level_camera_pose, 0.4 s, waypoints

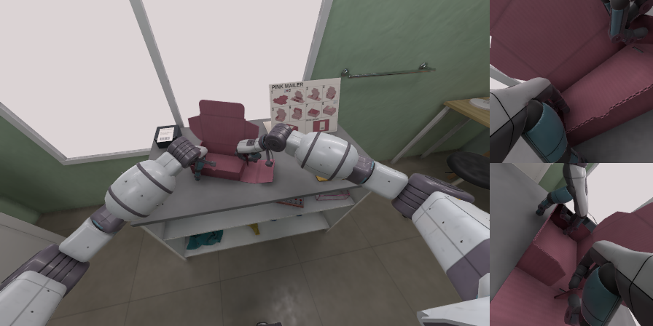R 7 599 552, -2 96 26, -93 -11 35, 2, tips 20 38 134, 28 66 134, 9 56 78. L -217 613 506, -18 98 0, -5 -1 -100, 60, tips 21 -4 153, 21 -113 154, 8 -54 93. Base. Head -8 49. Camera 636, 0 75 66, 100 0 0
R502650388498596526407489535002t500500500i500500500m500500500 L446653377482598500495499400060t500500500i500500500m500500500 B500500500 E500500

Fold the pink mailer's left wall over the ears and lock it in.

R502651388499597526407489536026t503485500i497522500m500499514 L445657376483598497495496400060i504501501m500499500
